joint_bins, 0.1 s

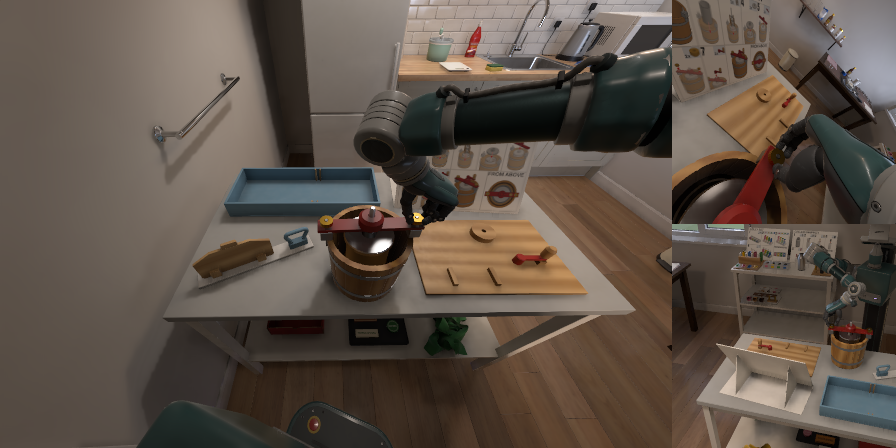R joints 125 14 -114 104 97 -100 139, 489 -24 217, -1 -2 -100, 49 -87 1, 17, tips 14 30 124, 23 65 126, 6 59 124, -10 42 56, -22 42 51. Torso joints 601. Base. Camera 128 24 542, 64 23 -73, 34 -94 0

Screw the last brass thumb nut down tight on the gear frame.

128 128 128 128 128 128 128 0 128 128 128 128 128 128 128 128 128 128 128 128 128 128 128 128 128 128 128
